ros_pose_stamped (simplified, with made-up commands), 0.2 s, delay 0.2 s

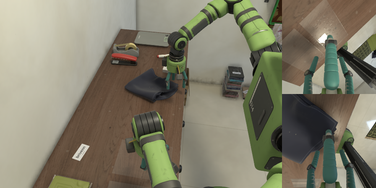R 371 -371 53, -6 -3 -100, -70 -71 6, 73. L 421 105 131, 0 -34 -94, -21 -92 33, 75. Camera 371 559 769, 13 -75 -65, -98 -18 1
right_pose: {position: {x: 0.3710, y: -0.3707, z: 0.0525}, orientation: {x: 0.924, y: -0.382, z: -0.022, w: 0.024}}
right_gripper: {position: 0.0728}
left_pose: {position: {x: 0.4206, y: 0.1050, z: 0.1315}, orientation: {x: 0.980, y: -0.102, z: 0.017, w: 0.172}}
left_gripper: {position: 0.0750}

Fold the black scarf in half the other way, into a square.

right_pose: {position: {x: 0.3638, y: -0.3630, z: 0.0160}, orientation: {x: 0.933, y: -0.355, z: -0.031, w: 0.050}}
left_pose: {position: {x: 0.4204, y: 0.1050, z: 0.1317}, orientation: {x: 0.980, y: -0.102, z: 0.017, w: 0.173}}
